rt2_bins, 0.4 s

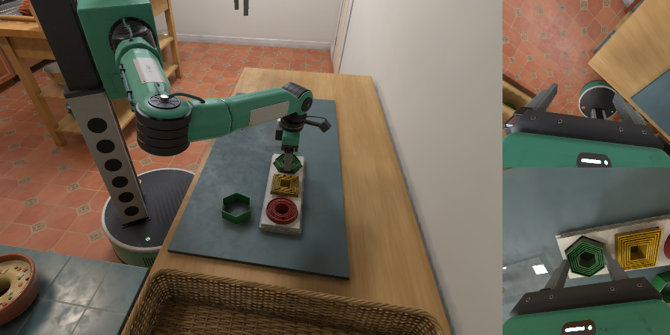R 426 -549 858, 0 1 -100, -54 -84 -1, 69. L 602 292 1080, 0 0 -100, 0 -100 0, 110. Base. Camera 42 -1161 1448, 29 69 -66, 92 -39 0

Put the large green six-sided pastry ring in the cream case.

0 128 128 125 128 128 128 109 128 128 128 128 128 128 0 128 128 128
